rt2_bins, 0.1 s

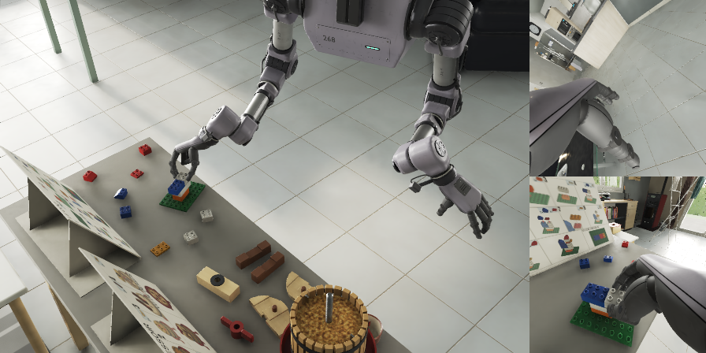R 342 -432 68, 51 5 -86, 11 -99 1, 26, tips 15 27 124, 22 68 125, 5 69 125, -12 43 56, -28 40 51. L 203 379 111, -18 7 -98, -23 -97 -3, 96, tips 15 12 123, 26 -105 124, 5 -106 125, -16 -106 122, -40 -102 103. Base. Camera 1364 515 1212, -64 -41 -65, -50 87 -5

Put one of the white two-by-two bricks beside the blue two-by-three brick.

0 128 128 127 128 128 128 225 128 128 128 128 128 128 128 128 128 128 128 128 128 128 128 128 128 128 128 128 128 0 128 128 128 128 128 128 128 128 128 128 128 128 128 128 128 128 128 128
